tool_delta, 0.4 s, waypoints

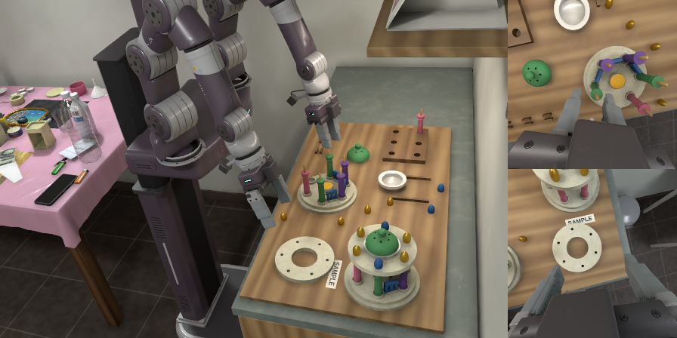R -55 747 865, 30 92 -26, -38 -13 -92, 94. L 107 784 1182, 16 98 -14, -66 0 -76, 35. Base. Camera 944, -8 58 81, 99 14 0

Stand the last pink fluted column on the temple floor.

R501499500500500500500 L545368499508502466504 B500500500
